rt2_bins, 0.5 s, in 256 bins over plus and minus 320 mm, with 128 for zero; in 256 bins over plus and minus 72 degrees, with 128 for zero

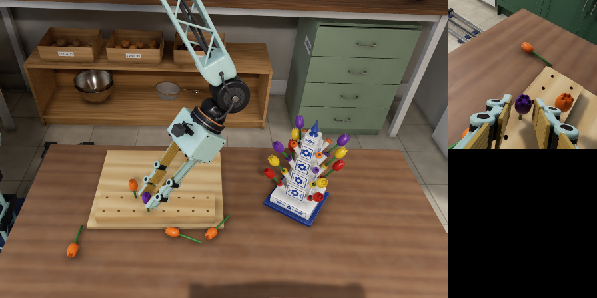R 681 -317 97, -58 -30 -75, -49 87 2, 34. Base. Camera 792 -1002 870, 8 74 -66, 100 -6 5

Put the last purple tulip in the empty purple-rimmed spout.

0 128 128 128 128 128 128 230 128 128 128
